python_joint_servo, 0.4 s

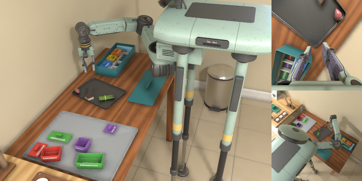R joints 61 100 -80 107 -78 97 -69, 695 -59 101, 0 -1 -100, 90 44 -1, 34. Torso joints 565. Base. Camera -110 1132 961, 32 -74 -60, -93 -36 -5
arm.servo_j([1.071, 1.742, -1.404, 1.863, -1.362, 1.689, -1.206])
arm.gripper.move(0.034)
torso.move(0.565)
base.move(0.000, 0.000, 0.000)

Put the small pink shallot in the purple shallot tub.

arm.servo_j([0.858, 1.737, -1.422, 1.820, -1.373, 1.675, -1.327])
